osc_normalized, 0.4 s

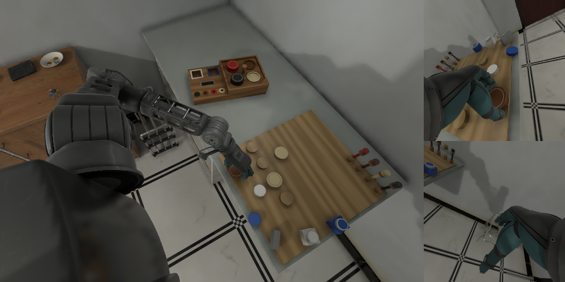R 367 -465 929, 0 0 -100, 100 0 0, 96, tips 15 -12 123, 21 106 124, 4 106 125, -13 107 122. L 337 236 790, 1 -1 -100, -65 76 -2, 55, tips 15 -10 125, 24 -80 126, 6 -80 126, -10 -40 66. Base. Head 72 64. Camera 179 59 1501, 14 42 -90, 95 -31 0

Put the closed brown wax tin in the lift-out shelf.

[0.000, 0.000, 0.000, 0.000, 0.000, 0.000, -1.00, 0.000, 0.000, 0.000, 0.000, 0.000, 0.000, 0.000, 0.000, 0.000, 0.000, 0.000, 0.000, 0.000, 0.001, 0.044, 0.000, 0.000, 0.000, 0.23, 0.011, -0.155, -0.025, -0.005, 0.074, -0.012, 0.000, 0.079, -0.018, 0.000, -0.004, -0.030, 0.000, 0.000, 0.000, 0.000, 0.000]
